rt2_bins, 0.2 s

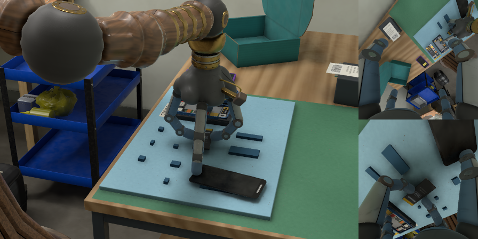R 628 -13 27, 0 2 -100, -100 -8 0, 31, tips 0 -25 163, 132 0 168, 0 26 163, -136 0 166. L 739 284 449, 0 0 -100, 0 -100 0, 195, tips 0 110 179, 110 0 179, 0 -110 179, -110 0 179. Camera 793 -1041 629, -19 86 -47, 98 22 1

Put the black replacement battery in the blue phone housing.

0 126 138 136 128 128 102 234 128 128 128 128 128 128 128 128 128 128 128 128 128 127 128 128 128 128 0 128 128 128 128 128 128 128 128 128 128 128 128
